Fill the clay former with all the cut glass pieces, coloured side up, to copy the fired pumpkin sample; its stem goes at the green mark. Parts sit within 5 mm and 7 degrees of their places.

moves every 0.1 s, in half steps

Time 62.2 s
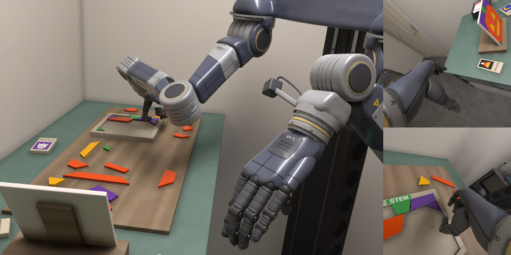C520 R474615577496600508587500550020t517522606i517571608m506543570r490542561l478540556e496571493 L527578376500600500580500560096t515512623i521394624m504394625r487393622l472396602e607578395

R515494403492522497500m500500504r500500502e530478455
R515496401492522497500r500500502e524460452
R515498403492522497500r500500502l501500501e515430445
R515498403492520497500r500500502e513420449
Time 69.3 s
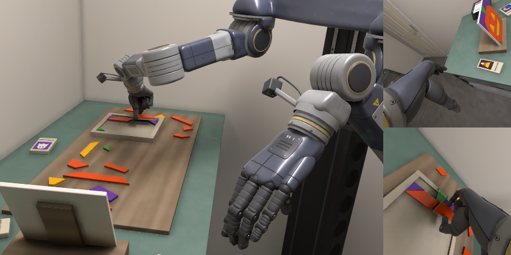C520 R458615587514599498511500599018t517524607i517568608m506545563r490543556l478542551e484547493 L527578376500600500580500560096t515512623i521394624m504394625r487393622l472396602e607578395

R502500500
hold
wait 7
R502500500
hold
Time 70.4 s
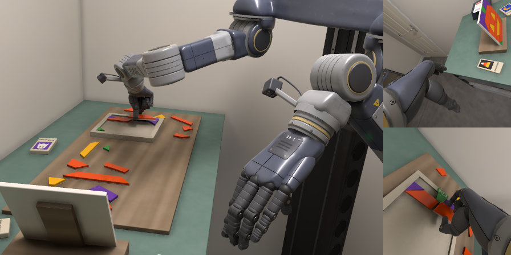C520 R459615587514599499512500599018t517524607i517568608m506545563r490543556l478542551e484547493 L527578376500600500580500560096t515512623i521394624m504394625r487393622l472396602e607578395

hold
R502498500
hold
R502500500
R502506500500502504500
R502510500501502508500
R502508500501502506500
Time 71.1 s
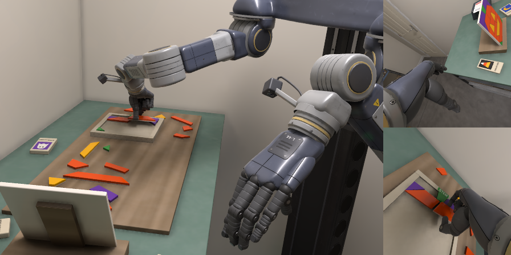C520 R458617587511599499513500599018t517524607i517568608m506545563r490543556l478542551e485548492 L527578376500600500580500560096t515512623i521394624m504394625r487393622l472396602e607578395

R502506500
R502510500
R502512502
R501508506
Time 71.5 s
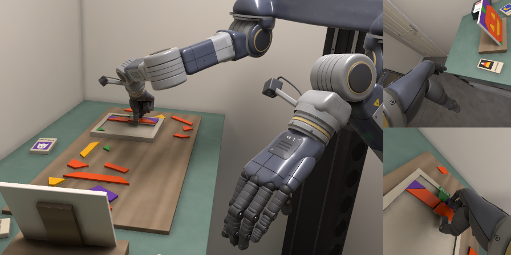C520 R459619586510599499513500599018t517524607i517568608m506545563r490543556l478542551e485549493 L527578376500600500580500560096t515512623i521394624m504394625r487393622l472396602e607578395

R503504510
R503500508
hold
hold
